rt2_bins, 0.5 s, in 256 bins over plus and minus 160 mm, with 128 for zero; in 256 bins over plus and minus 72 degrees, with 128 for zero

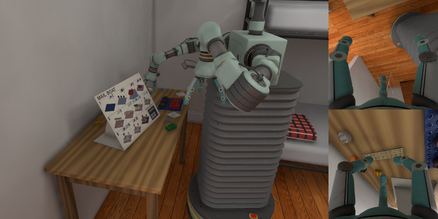R 561 -419 85, 29 -1 -96, -39 91 -13, 53, tips 0 -35 147, 30 17 146, -30 17 146. L 300 286 343, 0 0 -100, 0 -100 0, 142, tips 0 82 147, 71 -41 147, -71 -41 147. Base. Camera 482 1143 714, -3 -90 -44, -100 2 2

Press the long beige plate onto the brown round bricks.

0 152 127 122 106 135 178 159 128 128 128 128 128 128 128 128 128 128 128 128 128 128 128 0 128 128 128 128 128 128 128 128 128 128 128 128
